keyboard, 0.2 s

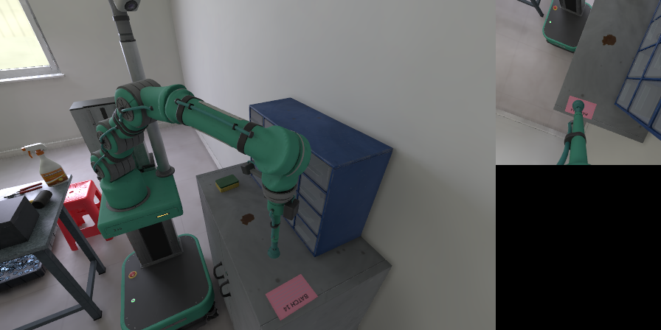R 52 523 362, -1 100 1, 57 0 82, 40. Camera 670, -2 56 83, 100 3 0

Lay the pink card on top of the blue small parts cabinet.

> d23 f38 s14 q3
